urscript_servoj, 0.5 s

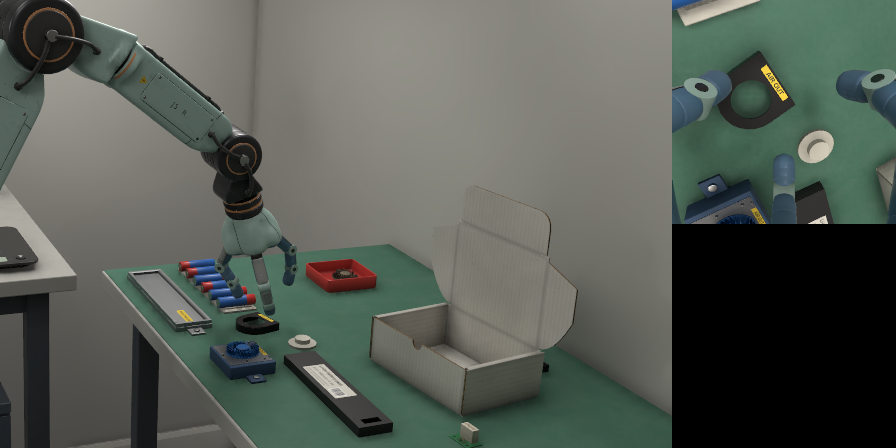R joints 12 10 107 8 34 49, 501 -93 62, 32 -2 -95, 38 -91 15, 78, tips 0 -47 147, 41 23 146, -41 24 146. Torso joints 152. Base. Camera -679 -1294 683, 71 64 -29, 68 -73 7
servoj([0.2056, 0.1720, 1.8611, 0.1419, 0.5956, 0.8558])
rq_move(115)
set_thumb([0.000, -0.047, 0.147])
set_index([0.041, 0.023, 0.146])
set_middle([-0.041, 0.024, 0.146])
set_torso([0.152])
set_base([0.000, 0.000, 0.0000])

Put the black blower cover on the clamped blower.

servoj([0.1858, 0.1952, 1.8672, 0.1407, 0.5407, 0.8606])
rq_move(114)
set_middle([-0.041, 0.024, 0.147])
